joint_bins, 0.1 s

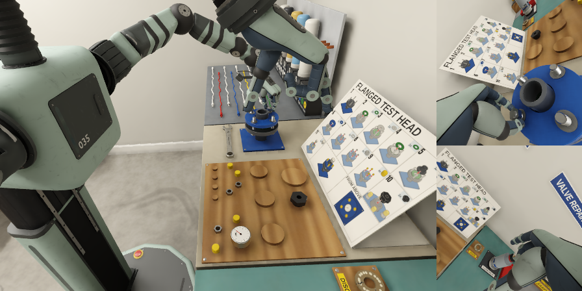R joints 150 21 64 95 71 -20 -18, 508 -104 427, -1 0 -100, 100 1 -1, 61, tips 13 -11 103, 13 89 104, 5 37 62, -9 34 56. L joints 124 58 12 69 3 -41 -89, 530 479 120, 0 -1 -100, -80 61 -1, 10, tips 14 -24 104, 13 -55 105, 5 -38 53, -8 -36 47. Torso joints 738. Base. Camera 464 -390 573, -14 79 -59, 99 13 -6

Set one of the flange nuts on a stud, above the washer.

128 128 128 128 128 128 128 192 128 128 128 128 128 128 128 128 128 128 128 128 128 128 128 128 128 128 128 49 128 131 128 128 125 128 128 129 130 128 129 130 128 128 128 128
